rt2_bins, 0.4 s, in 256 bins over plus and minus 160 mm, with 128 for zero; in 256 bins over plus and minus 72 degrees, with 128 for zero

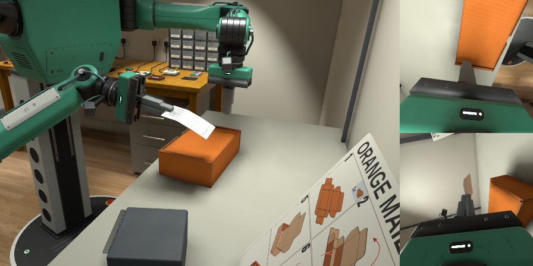R 568 -79 987, 93 31 -19, -18 -6 -98, 0. L 604 132 943, -1 0 -100, -97 -23 1, 0. Base. Camera 1009 -572 1213, -53 75 -39, 81 59 3

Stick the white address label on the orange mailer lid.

0 112 190 98 127 129 119 255 128 129 128 128 128 128 255 128 128 128
